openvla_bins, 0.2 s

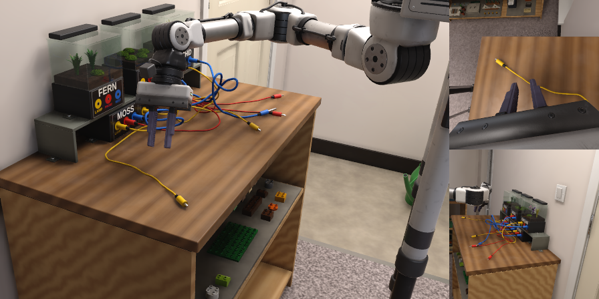R -137 -16 1013, -10 99 -5, -99 -10 11, 25. Camera 525, 5 -90 -44

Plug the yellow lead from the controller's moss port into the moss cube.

139 139 113 131 83 106 57
